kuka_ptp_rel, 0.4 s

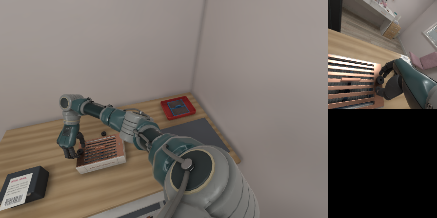R joints 52 30 -35 47 81 -98 -101, 588 -242 84, -1 0 -100, -26 97 0, 35, tips 15 22 124, 23 72 125, 6 71 125, -10 41 66, -21 39 59. Torso joints 747. Base. Head -64 44. Camera 90 -79 693, 31 -65 -69, -90 -43 0

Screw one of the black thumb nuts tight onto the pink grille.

PTP_REL {A1 9.12, A2 -7.53, A3 -7.88, A4 -17.41, A5 -5.56, A6 -8.45, A7 -26.47}
GRIP(34.8)
